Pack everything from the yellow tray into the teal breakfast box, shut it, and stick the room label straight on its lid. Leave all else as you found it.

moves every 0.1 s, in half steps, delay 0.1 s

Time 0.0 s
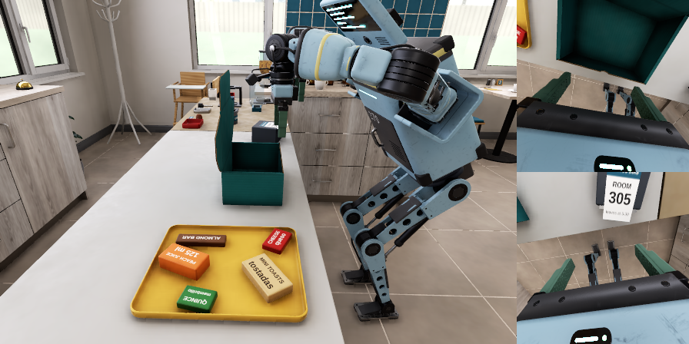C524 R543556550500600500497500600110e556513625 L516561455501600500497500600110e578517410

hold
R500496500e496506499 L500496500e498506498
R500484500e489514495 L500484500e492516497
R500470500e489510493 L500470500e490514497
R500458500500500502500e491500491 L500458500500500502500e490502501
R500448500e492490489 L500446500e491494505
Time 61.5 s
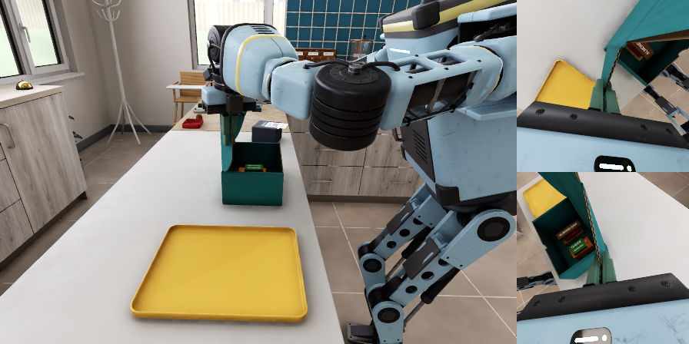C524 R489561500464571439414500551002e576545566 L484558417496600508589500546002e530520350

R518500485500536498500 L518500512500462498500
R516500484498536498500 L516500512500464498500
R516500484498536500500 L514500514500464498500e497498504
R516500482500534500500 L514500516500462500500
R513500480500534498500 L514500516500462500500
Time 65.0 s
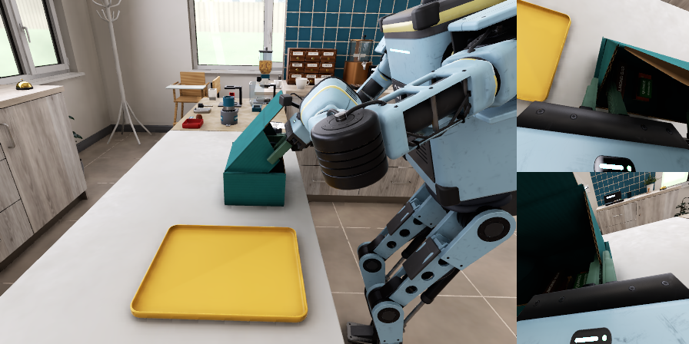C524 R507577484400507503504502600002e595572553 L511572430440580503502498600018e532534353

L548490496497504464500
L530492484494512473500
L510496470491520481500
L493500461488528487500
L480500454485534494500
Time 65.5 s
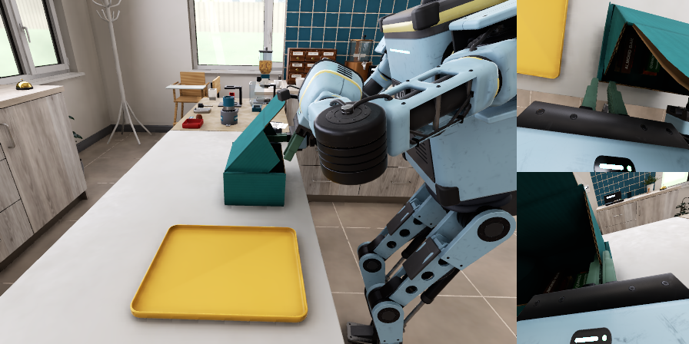C524 R507577484400507503504501600002e595572553 L519571425463593503513502599018e534531347

L476502453486534498500
L476502453486534498500
L476496457486534498500
L475488461486536498522e516468466
L470468474486536498500
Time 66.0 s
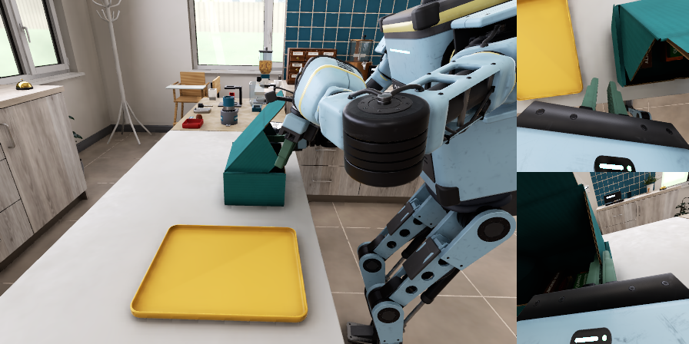C524 R507577484400507504504501600002e595572553 L513570413467594501544514589019e540524335

L466446484486536500500
L462426499488534502500
L458416506488534502500
L459410511486536502500
L462414515486536502532
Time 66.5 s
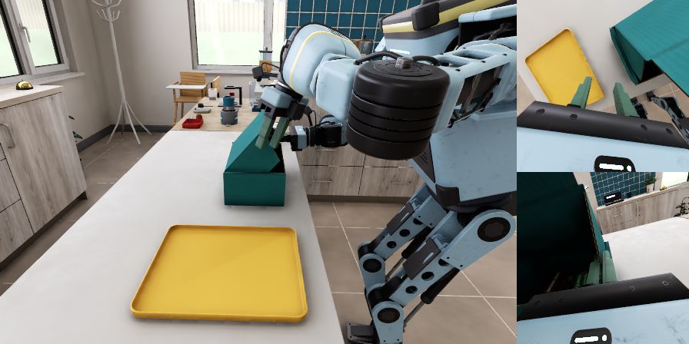C524 R507577484400507503504501600002e595572553 L503553411467594501570524567040e536513337

L469428528486536502500e474456536
L478440545486536502500
L491460566488534502500
L499476583488534502500
L504488592486536504500
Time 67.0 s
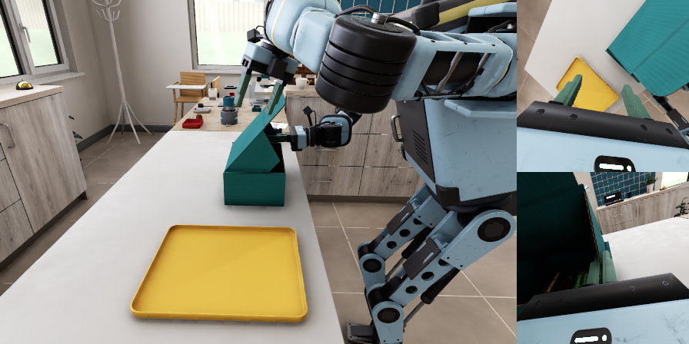C524 R507577484400507504504501600002e595572553 L497537424466594501588531537072e528505352

L507490598488536504500e471478589
L509492600488534502500e479458587
L509492596488532502500e487454580
L506494576492526501500
L505496552494520501500
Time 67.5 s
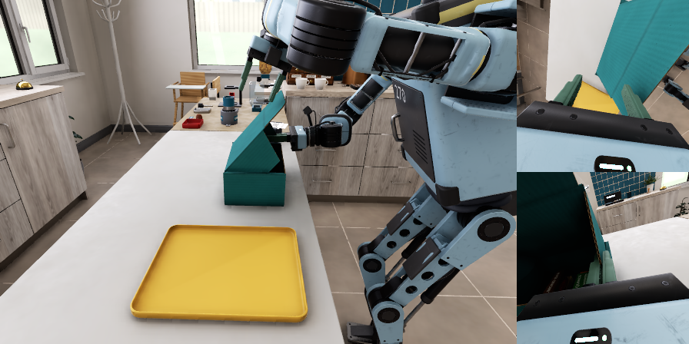C524 R507577484400507503504501600002e595572553 L499534449465594501594535503072e523496374

L501498524
L499500506
hold
hold
hold
